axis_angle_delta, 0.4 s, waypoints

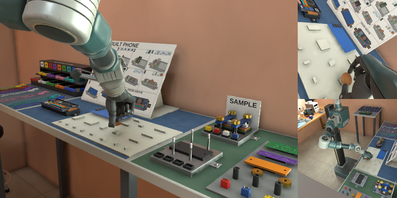R 505 -236 33, 0 0 -100, 86 51 0, 17, tips 17 24 107, 17 68 108, 7 44 63, -10 41 57, -22 41 51. Base. Camera -48 -876 332, 72 65 -25, 68 -74 1

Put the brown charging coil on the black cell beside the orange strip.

position: 0.5 5.4 1.9; rotation: -0.05 -0.01 1.00 9.7; gripper: 0.2; thumb: 0.0 0.5 -0.2; index: 0.1 -0.7 -0.3; middle: 0.0 0.1 -0.1; ring: 0.0 0.2 -0.1; little: 0.0 0.1 -0.1
base: 0.0 0.0 0.0
